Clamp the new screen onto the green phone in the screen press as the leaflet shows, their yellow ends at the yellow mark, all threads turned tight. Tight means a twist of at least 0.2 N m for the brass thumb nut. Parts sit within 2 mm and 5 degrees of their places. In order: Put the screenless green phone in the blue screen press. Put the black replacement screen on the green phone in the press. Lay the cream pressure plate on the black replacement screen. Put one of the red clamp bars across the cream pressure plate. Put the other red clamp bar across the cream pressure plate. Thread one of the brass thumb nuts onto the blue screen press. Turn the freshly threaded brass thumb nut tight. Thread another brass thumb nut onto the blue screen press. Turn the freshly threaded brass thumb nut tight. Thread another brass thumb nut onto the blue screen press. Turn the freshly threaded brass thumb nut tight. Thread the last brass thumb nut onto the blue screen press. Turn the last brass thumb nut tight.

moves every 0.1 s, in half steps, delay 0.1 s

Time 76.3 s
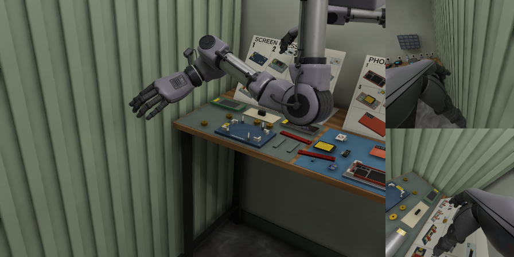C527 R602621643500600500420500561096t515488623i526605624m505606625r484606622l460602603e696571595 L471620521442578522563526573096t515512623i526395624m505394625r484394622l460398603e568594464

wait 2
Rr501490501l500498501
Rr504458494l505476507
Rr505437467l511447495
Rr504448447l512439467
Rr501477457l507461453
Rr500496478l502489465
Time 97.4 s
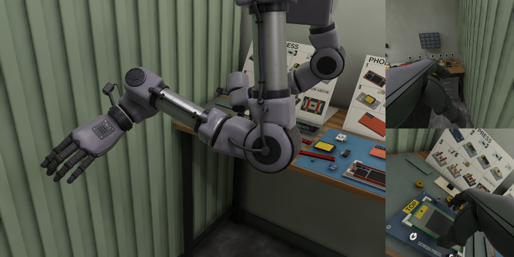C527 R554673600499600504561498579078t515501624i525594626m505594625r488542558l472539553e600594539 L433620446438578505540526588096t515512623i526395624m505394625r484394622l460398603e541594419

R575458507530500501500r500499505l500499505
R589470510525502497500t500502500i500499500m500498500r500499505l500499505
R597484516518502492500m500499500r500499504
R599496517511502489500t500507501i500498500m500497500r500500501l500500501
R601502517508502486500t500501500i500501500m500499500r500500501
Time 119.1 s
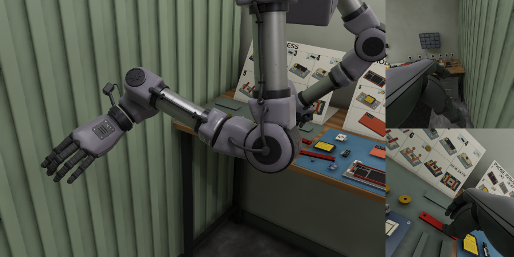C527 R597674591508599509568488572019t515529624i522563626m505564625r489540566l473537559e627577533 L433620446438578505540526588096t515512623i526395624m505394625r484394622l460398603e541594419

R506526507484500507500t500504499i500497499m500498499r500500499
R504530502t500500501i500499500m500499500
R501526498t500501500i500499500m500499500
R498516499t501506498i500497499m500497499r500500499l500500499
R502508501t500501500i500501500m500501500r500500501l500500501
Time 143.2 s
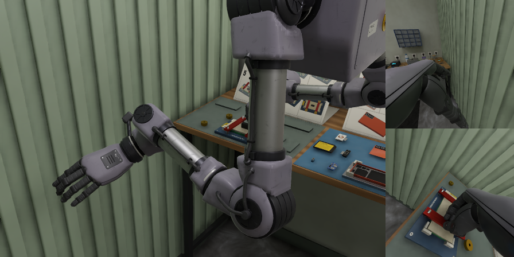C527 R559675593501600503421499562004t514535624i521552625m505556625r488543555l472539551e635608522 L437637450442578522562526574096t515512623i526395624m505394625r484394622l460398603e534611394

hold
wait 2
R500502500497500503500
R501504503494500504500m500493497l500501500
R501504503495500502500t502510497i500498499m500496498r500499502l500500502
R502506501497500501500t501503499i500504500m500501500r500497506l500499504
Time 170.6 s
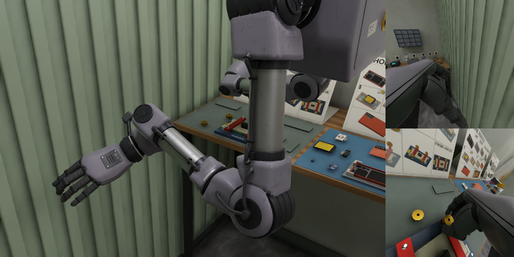C527 R569674603500600501600500494023t514527624i522565624m505565624r488542556l472540551e589611539 L437637450442578522562526574096t515512623i526395624m505394625r484394622l460398603e534611394

R502502501497478501500t501500500i500502500m500502500
R502502501499448502500t501497500i500504500m500504500
R500502500500414500500t501497499i500503500m500504500
R502502496500392500500
R499500497500384500500t500499500m500502500r500500502l500499502
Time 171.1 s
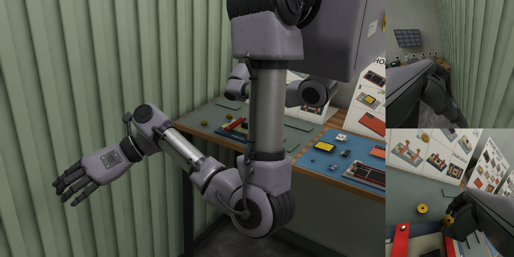C527 R569674604500600499596500528029t515524624i522569624m505568624r488542556l472540551e594613533 L437637450442578522562526574096t515512623i526395624m505394625r484394622l460398603e534611394

R500500500502384501500t499499501i500502501m500502501r500499505l500499504
R500500500501384503500t499499501m500502501r500499506l500499504
R500498500501386503500m500502501r500499506l500499505
R500498500501384503500t500499500i500501500r500499505l500499504
R500498500501384503500r500499504l500499504
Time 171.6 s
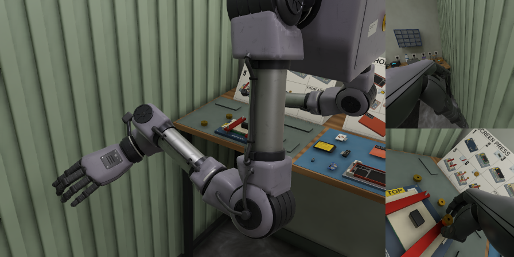C527 R569675603501600499514501599034t515522624i523571625m505571625r489541563l473538556e618614521 L437637450442579522563526574096t515512623i526395624m505394625r484394622l460398603e534611394

R500498500501386503500
R500498500498386504500
R502498501498394504500
R499496502498402504500
R499498502499402502500
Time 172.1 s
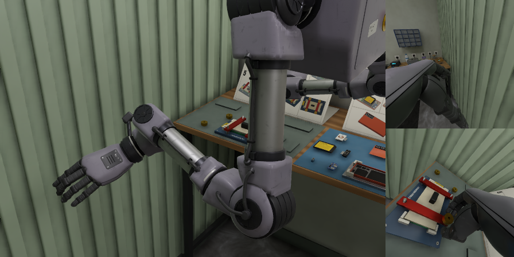C527 R569675603501600500426501567035t515522624i523572625m505572625r489540566l473538559e640603531 L437637450442579522563526574096t515512623i526395624m505394625r484394622l460398603e534611394

R499498502499402502500
R499496502497402501500
R499496502497400503500
R497494501497392503500
R497496501497388503500
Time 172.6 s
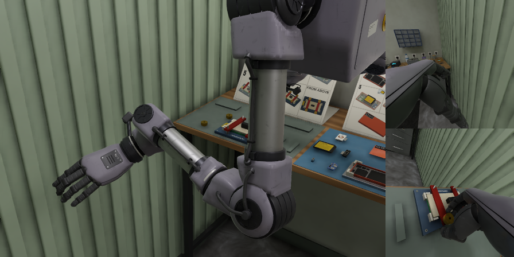C527 R569675604501600501401501483036t515522624i523574626m505572625r489540566l473538559e641594551 L437637450442578522562526574096t515512623i526395624m505394625r484394622l460398603e534611394

R499498497497386501500
R496498498497384501500m500499500
R496498500498384499500t500504500i500496500m500495500
R498498499499386497500i500495500
R496496498499418497500t500504500i500495500m500494500
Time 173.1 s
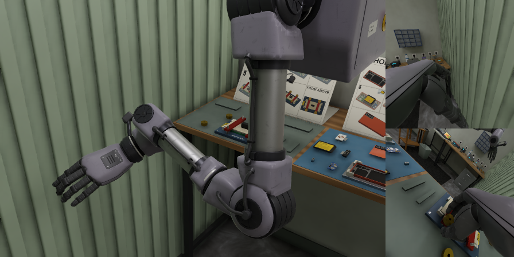C527 R569675603499600501463500407031t515523624i523570625m505569626r489540566l473538559e613599561 L437637450442578522562526574096t515512623i526395624m505394625r484394622l460398603e534611394

R496496498497460497500t500504500i500495500m500495500
R502500501499490497500i500496500
Rt500504500
Rt500502500m500497499
R500500500500510500500t501510497i500495498m500494497r500501498l500500499
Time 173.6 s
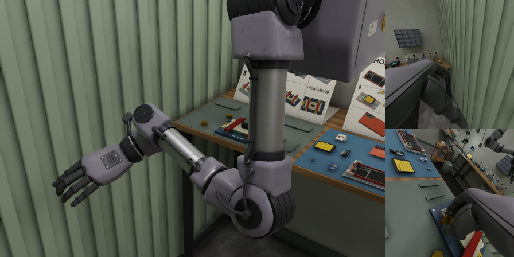C527 R569674603500600500490500400022t515527624i522565626m505564626r489540566l473538559e601600562 L437637450442578522562526574096t515512623i526395624m505394625r484394622l460398603e534611394

R500500500500526500500t502517495i499491497m500490496r500500497l500500497
R502502501501558498500
R502500501501590498500t502518494i499491497m500490496r500500497
R502500501500608500500r500500497l500500498
R502500501501612503500l500500498
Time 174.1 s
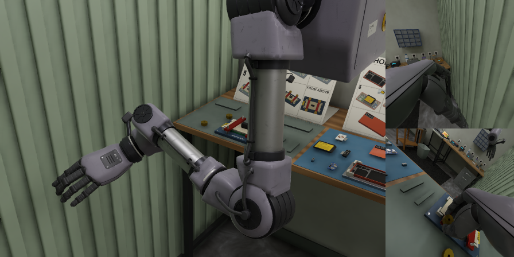C527 R569674603501600500445501417019t515529624i522564625m505563625r489540562l473538556e613599561 L437637450442579522563526574096t515512623i526395624m505394625r484394622l460398603e534611394

R502500501501616503500t502517495r500500497l500500498
R502500501501614503500i499490497l500501498
R504500502502610501500
R504502502502604501500r500501498l500501498
R502502501502600501500
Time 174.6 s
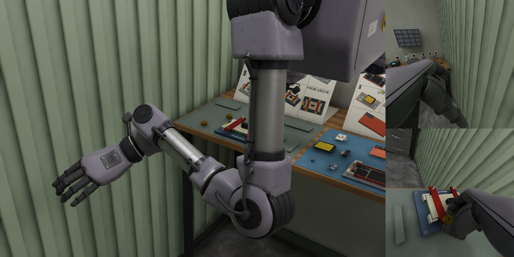C527 R569675603502600499400502503019t515530624i522564625m505563625r489540559l473538553e641594551 L437637450442578522563526574096t515512623i526395624m505394625r484394622l460398603e534611394

R502500501502598501500t501515496m500491497r500501498l500501498
R502500501504598502500
R502500501504602502500
R503500499503606499500t500515496i499491498m500492497r500502499l500501499
R502502501501610498500t500514496
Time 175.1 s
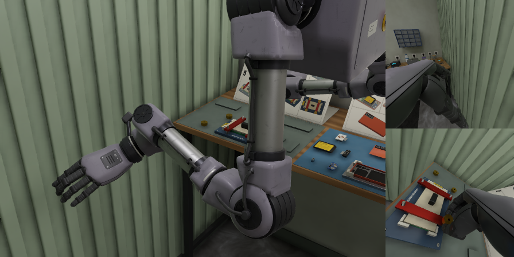C527 R569674603500600499433501574019t516529624i522564625m505563625r488541556l472539551e641603531 L437637450442578522562526574096t515512623i526395624m505394625r484394622l460398603e534611394

R502502501501614498500t500513496i499492498
R502502501503616497500t500512496m500493497
R502500501502614496500t500511497i500493498m500494498
R503500499502616496500i500494498m500495498
R503502499501614498500t500513497
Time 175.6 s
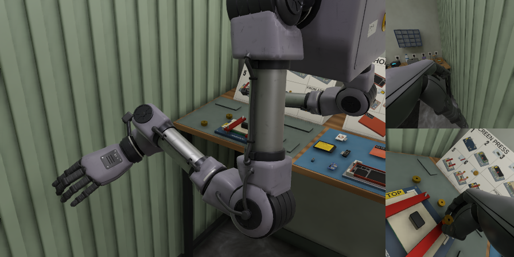C527 R568674603499600499528501596019t515528624i522563625m505562625r488543556l472540551e618613521 L437637450442578522562526574096t515512623i526395624m505394625r484394622l460398603e534611394

R501500498499614497500
R500500500499614497500t500511497i500495499
R500500500499614497500t500504499i500498500m500498500
R503500499499606497500t501500500i500501500m500499500
R501500498499572497500t501499500m500501500
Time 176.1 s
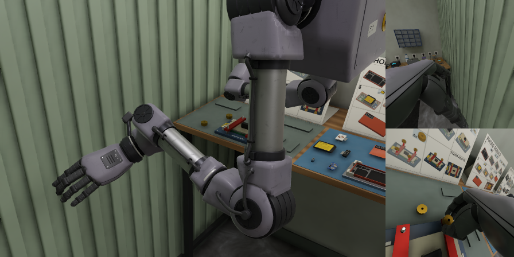C527 R569675603499600501597501524020t514528624i522564625m505563625r488543556l472540551e594613533 L437637450442578522562526574096t515512623i526395624m505394625r484394622l460398603e534611394

R500500500498528499500i500501500
R500500500498492499500t501500500i500501500m500501500
R502500501500470500500t501498500i500503500m500502500
R500502500499436502500t501494500i501506500m500507500r500499502l500499502
R501502498499406502500t500494500m500507500r500499505l501498505
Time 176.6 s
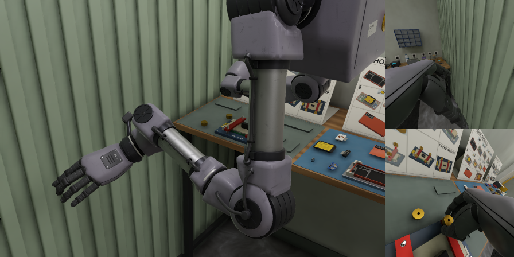C527 R569674604500600500600500508026t515525624i522567625m505565626r488543556l472540551e590611538 L437637450442578522562526574096t515512623i526395624m505394625r484394622l460398603e534611394

R501500498500390500500t500497500i500504500r500499505l501497506
R500500500502386501500t500501500r500499505l500498505
R500500500502386501500r500499505l500500504
R500500500502384501500t500501500r500499504
R500498500501382503500r500499503l500500502
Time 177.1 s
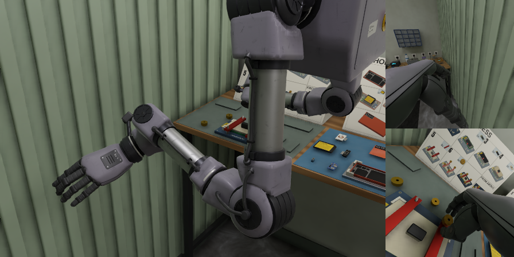C527 R569675603501600499549500587035t515522624i523572625m505571626r489541563l473538558e608615523 L437637450442579522563526574096t515512623i526395624m505394625r484394622l460398603e534611394

R500498500501382503500r500499502
R502498501501386503500
R500498500498388504500
R500496500498390504500
R499496502500396504500
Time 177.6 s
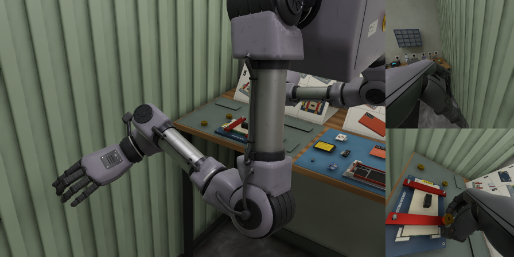C527 R569675603501600499449501586035t515522624i523572625m505572626r489540566l473537559e635607525 L437637450442579522563526574096t515512623i526395624m505394625r484394622l460398603e534611394

R499498502500402504500
R502498501499404502500
R501498503497402501500
R499498502497402501500
R497496501497398501500
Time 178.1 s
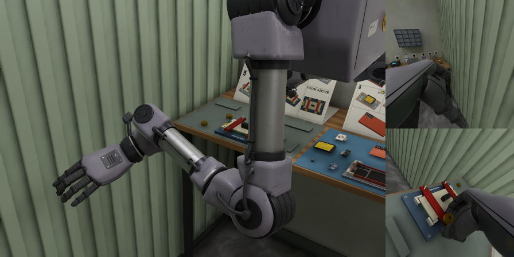C527 R569675603502600500401502514035t515522624i523572625m505571626r489540566l473537559e644596545 L437637450442578522562526574096t515512623i526395624m505394625r484394622l460398603e534611394

R497494501497394501500
R498496499497388501500
R500500496497386501500
R498498499497384501500t500502500i500499500m500498500
R497498501498388499500t500505500i500496500m500494500
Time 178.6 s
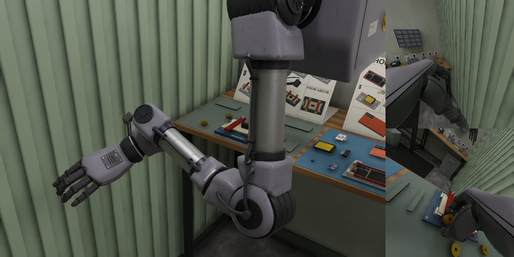C527 R569675603499600501434501425035t515522624i523572625m505572626r489540566l473537559e624597559 L437637450442578522562526574096t515512623i526395624m505394625r484394622l460398603e534611394

R497498501497392497500
R496498498497432497500t500504500i500496500m500494500
R498498499499474497500t500504500i500496500m500496500
Rt500499500i500496500
Rt500501500i500501500
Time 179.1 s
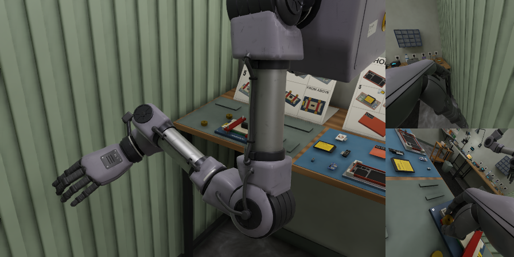C527 R569675603499600499490499400023t515527625i522566625m505565626r489540566l473537559e601600562 L437637450442578522562526574096t515512623i526395624m505394625r484394622l460398603e534611394

R500500500501502498500t500508498i500498499m500494498r500500499l500500499
R502500501501514498500t501517495i500494498m500491496r500500497l500500497
R502502501501532498500t502521493i499491497m500489495
R502502501500560500500r500500497
R502500501502586501500i499492498m500488495r500500497l500500498
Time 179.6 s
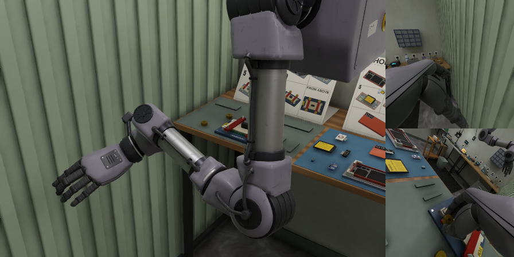C527 R569675603501600500474500403019t515529624i522564624m505563625r489540563l473537557e604600562 L437637450442578522562526574096t515512623i526395624m505394625r484394622l460398603e534611394

R502500501502598501500l500500498
R502500501500602500500r500500497l500500498
R502500501499600502500r500501497l500500498
R502500501501602503500
R502500501502602501500t502517495m500489496r500501497l500501498
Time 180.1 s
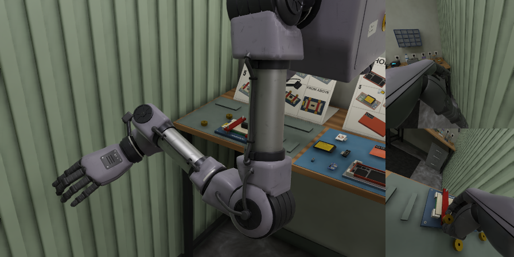C527 R569675603501600500409501458019t515530623i522564625m505563625r488541559l473537554e630596557 L437637450442579522563526574096t515512623i526395624m505394625r484394622l460398603e534611394

R502500501502600501500
R502500501502598501500t502516495i499492498r500501498
R502500501502596501500t502515496m500490496l500501499
R500500500504594502500t502514496i499493498r500502499
R500500500504592502500m500491496l500501499
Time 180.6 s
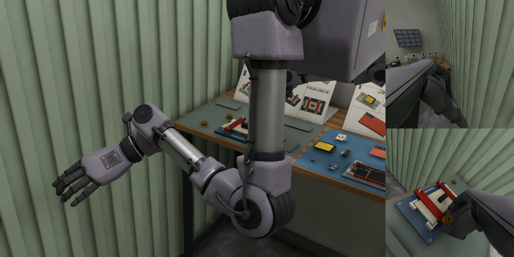C527 R569675603501600498410501544019t515530624i522564625m505563625r488542556l473539552e644597542 L437637450442578522563526574096t515512623i526395624m505394625r484394622l460398603e534611394

R500500500502566501500t502513496l500501499
R502500501503530499500i500494499m500491497l500501499
Rt504513497
hold
Rt505515496i500494498m500490496
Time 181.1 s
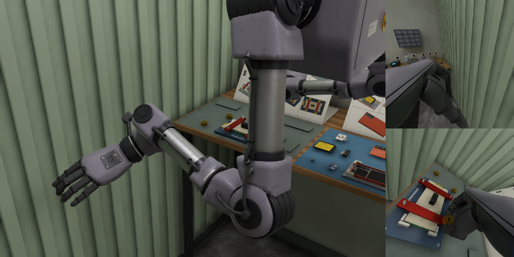C527 R568675603500600500432500574019t514529624i522564625m505563626r488543555l472540551e641603531 L437637450442578522562526574096t515512623i526395624m505394625r484394622l460398603e534611394

R502500501500510500500t505525491i499489496m500486494r500499501l500500501
R500500500500522500500t506532486i499485494m500483491
R500500500500536500500t506532486
R500500500501548498500t507533486i499484494m500481491
R500500500501556498500l500500499
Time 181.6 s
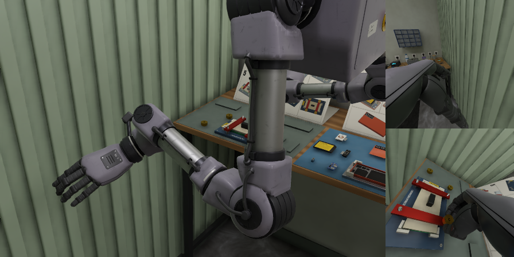C527 R568675603500600500443500582018t513530624i522563624m505563625r488543556l472540552e638605528 L437637450442578522562526574096t515512623i526395624m505394625r484394622l460398603e534611394

R502500501500558500500t508533486
R502500501500558500500
R502500501501558498500t510531487i499486495m500482492
R502500501501558498500
R503500499501556498500t512530488i499487496r500501499
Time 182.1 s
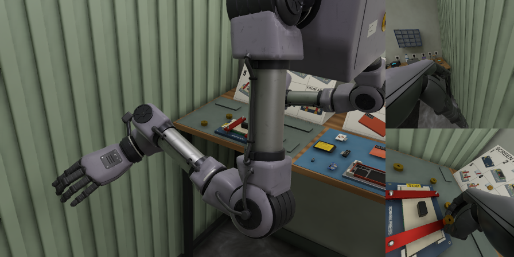C527 R568675603500600500496500600018t510530624i522562624m505563626r488542556l472540551e627611521 L437637450442578522562526574096t515512623i526395624m505394625r484394622l460398603e534611394

R502500501500494500500
hold
hold
Ri499484494m500489495
hold
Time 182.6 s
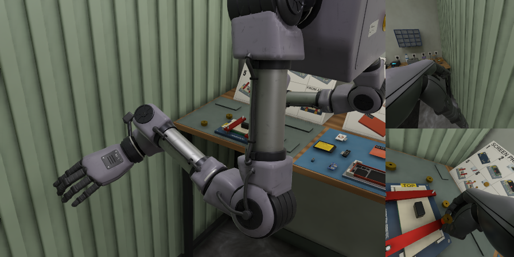C527 R569675603500600500498500600017t515530624i522564625m505559625r488543555l472540551e626611521 L437637450442579522563526574096t515512623i526395624m505394625r484394622l460398603e534611394

R494498500499498502500t506525491i499487496m500491496
R492490499499490502500t503510498i500495499m500496499
R492478499501480503500t500499500i500500501m500500499
R492470499501474503500i500500499m500500499
R493466501501472503500i500499499
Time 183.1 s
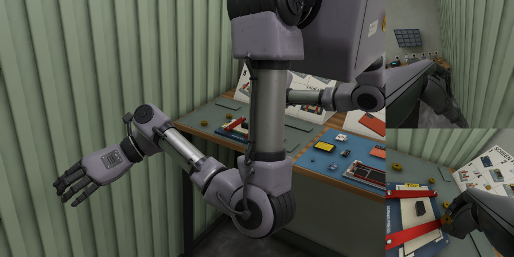C527 R569673603500600500489500599020t515529624i522567626m505562626r488543555l472540551e628611521 L437637450442579522563526574096t515512623i526395624m505394625r484394622l460398603e534611394

R497480501500470500500t500498500i500501499m500500499r500500501
R502494501500472500500t500496500i500505500m500507500r500498504l500499504
R500500500500482500500t500493500i501508500m500510500r500499505
Rt500493500i501508500m500510500r500499505l500499505
Ri500504500m500506500r500499505l500499505
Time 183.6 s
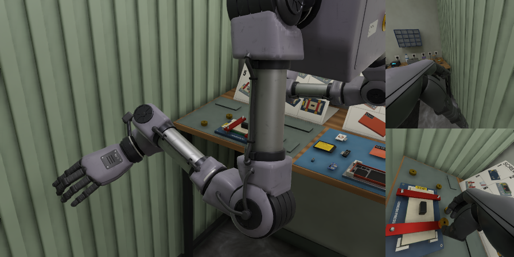C527 R568669603500600500468500595030t515524624i523571625m505568625r488542559l473539554e635607524 L437637450442578522563526574096t515512623i526395624m505394625r484394622l460398603e534611394

Rr500499505
Rr500498504l500499503
hold
hold
hold
R500512500
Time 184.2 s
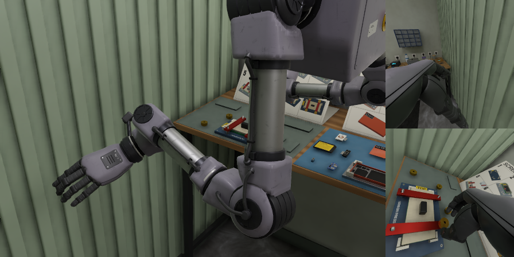C527 R568669603500600500468500595037t515521624i523573625m505572625r489540566l473538559e635607524 L437637450442578522562526574096t515512623i526395624m505394625r484394622l460398603e534611394

R500524500
R500528500
R500522500
R500512500
hold
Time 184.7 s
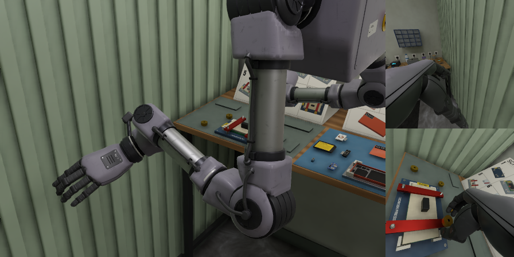C527 R568674603500600500468500595037t515521624i523573625m505572625r489540566l473538559e633608523 L437637450442578522562526574096t515512623i526395624m505394625r484394622l460398603e534611394

hold
Rt500501500
Rt500504500i500496500m500497500
Rt500507500i499493500m500493500
Rt500510500i499490500m500490500
Rt500510500i499489500m500490500
Rt500506498i500498499m500499499
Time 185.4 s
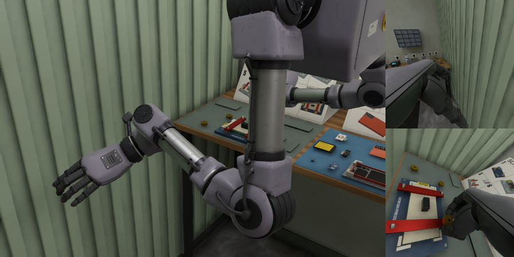C527 R568674603500600500468500595022t515528624i522565625m505565625r489540566l473538559e633609523 L437637450442578522562526574096t515512623i526395624m505394625r484394622l460398603e534611394

Rt502518494i500495498m500494497r500501498l500500498
Rt503531487i499489495m500489494r500500497
Rt503531487i499487495m500487494l500500497
Rt503531487i499484495m500484494r500500497
Rr500500497l500500498
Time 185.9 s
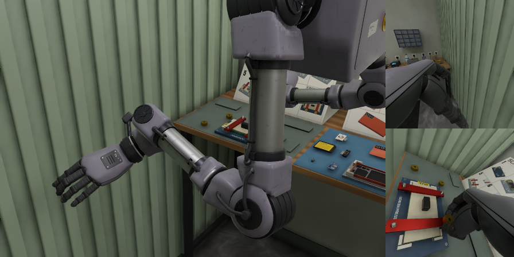C527 R568675603500600500468500595018t515531623i522564624m505564624r489540563l473538557e633609523 L437637450442578522562526574096t515512623i526395624m505394625r484394622l460398603e534611394

Rm500485494l500500498
Rt504532486r500500497l500500498
R499500502498500499500
Rr500501497l500501498
hold
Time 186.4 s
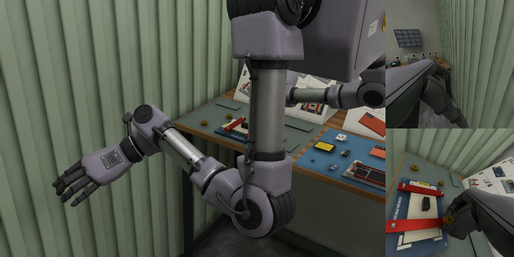C527 R568675603500600499468500595018t515530624i522563625m505563625r489540558l473538554e633609523 L437637450442578522562526574096t515512623i526395624m505394625r484394622l460398603e534611394

R499500502500502500500
R499500502500510500500r500501499l500501498
R499498502500518500500
R499498502500524500500
R499500502501530498500i499486495m500485493r500501499l500501499
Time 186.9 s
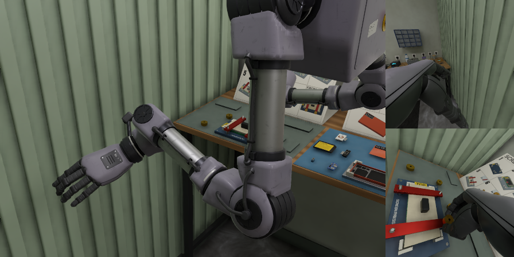C527 R568675603500600499477501597018t514530624i522563625m505563625r488542556l472539551e631609523 L437637450442578522562526574096t515512623i526395624m505394625r484394622l460398603e534611394

R501500503501532498500
R502500501500530500500
R502500501500530500500
R504500502500532500500t510531487
R504500502501524498500
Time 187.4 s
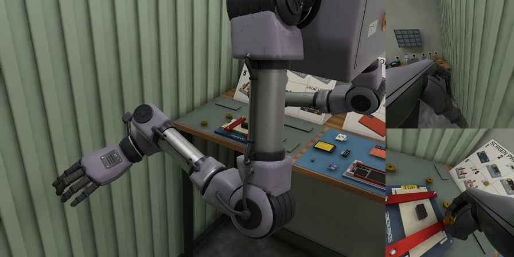C527 R568675603499600500504500600017t509531623i522562624m505565625r488543555l472540550e624612520 L437637450442578522562526574096t515512623i526395624m505394625r484394622l460398603e534611394

R504500502501516498500t513531487i499488496
R504498500499514497500
R502500501500500500500
Rt515531487m500483492
hold
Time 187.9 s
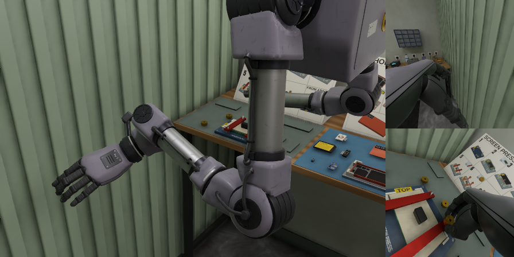C527 R568675603499600500512500599018t509531623i522562625m505565625r488543555l472540550e621613520 L437637450442578522562526574096t515512623i526395624m505394625r484394622l460398603e534611394

hold
hold
R504500500500506500500
R504500500500512500500t504529487
R504500500499514497500t497522490m500482491
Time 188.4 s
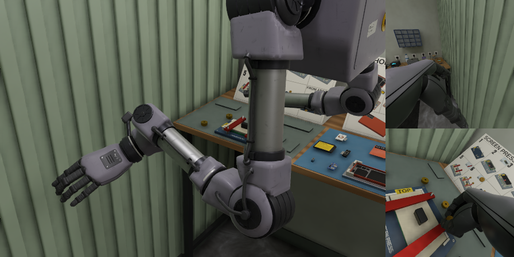C527 R567675603499600501514500599010t524537622i522560624m505564625r488543555l472540550e621613520 L437637450442578522562526574096t515512623i526395624m505394625r484394622l460398603e534611394

R505500498499514497500t495523490i499490496m500485494
Ri499490496m500484494
R507500492498504499500t494509496i499491497m500485494
Rt494507497i499492497m500485494
Rt493505498i499493498m500487495
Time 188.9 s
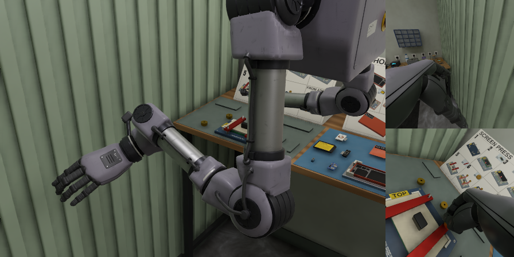C527 R567674604499600501521500598000t525551617i521555623m505562625r488543555l472540550e618614520 L437637450442578522562526574096t515512623i526395624m505394625r484394622l460398603e534611394

R508500490498498499500t495503499i500494498m500488495
R510492491499490497500t494496502i500499500m500493497r500499502l500499502
R510482491499480497500t493481506i501509501m500503499r500499505l501498505
R510474491499474497500t492471507i501514501m500510500r500499507l501497506
R507476494498472499500t491472505i501514501m500512500r500500507l501498506
R498484499500472500500t495484502r500499505l500500505
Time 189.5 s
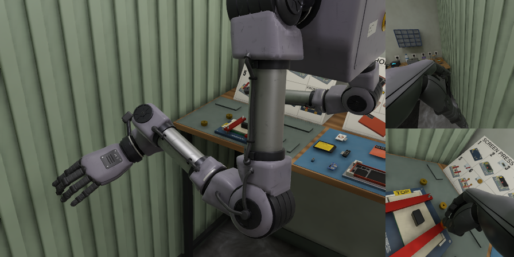C527 R568671603501600500510500600013t520536623i522564625m505564625r488541560l473538555e623612520 L437637450442579522563526574096t515512623i526395624m505394625r484394622l460398603e534611394

R497494501500474500500t497494500m500503500r500499504
R500500500500484500500t499499500
hold
R500500500
hold
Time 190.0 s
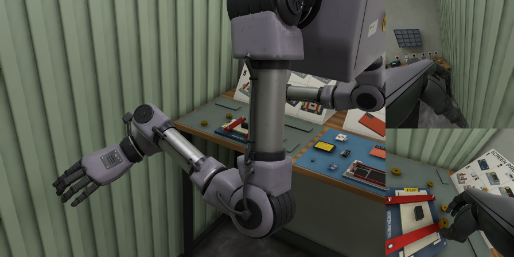C527 R568669603501600500492500600037t515521624i523573625m505573625r489540566l473538560e628611522 L437637450442578522563526574096t515512623i526395624m505394625r484394622l460398603e534611394

hold
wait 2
R500502500
R500514500
R500526500
R500526500
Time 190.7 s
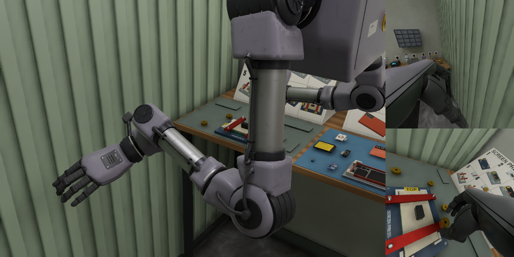C527 R568670603501600500492500600037t515521624i523573625m505573625r489540566l473538560e628611521 L437637450442578522562526574096t515512623i526395624m505394625r484394622l460398603e534611394

R500520500
R500512500
hold
hold
hold
R501500498497498501500t500501500i500499500
